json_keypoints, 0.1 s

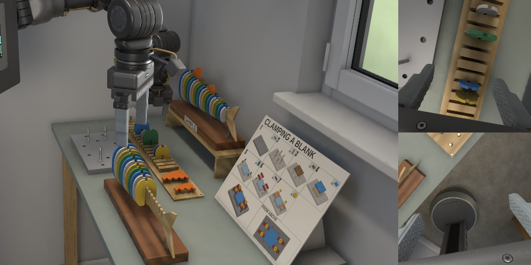R 581 -252 442, 0 0 -100, 0 -100 0, 110. L 400 567 154, -15 22 -96, 83 56 0, 76. Base. Camera 870 -1209 835, -16 92 -37, 98 19 7
{"right": {"points": [580.7, -251.5, 562.2, 580.6, -186.5, 442.2, 580.7, -316.5, 442.2]}, "left": {"points": [418.4, 540.4, 269.8, 440.3, 593.8, 154.2, 360.7, 540.3, 154.2]}, "base": [0.0, 0.0, 0.000]}

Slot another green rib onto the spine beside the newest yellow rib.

{"right": {"points": [580.9, -252.0, 562.3, 580.9, -187.0, 442.3, 580.9, -317.0, 442.3]}, "left": {"points": [405.9, 588.8, 253.7, 427.9, 642.8, 138.4, 348.1, 589.6, 138.2]}, "base": [-0.2, 0.0, 0.000]}
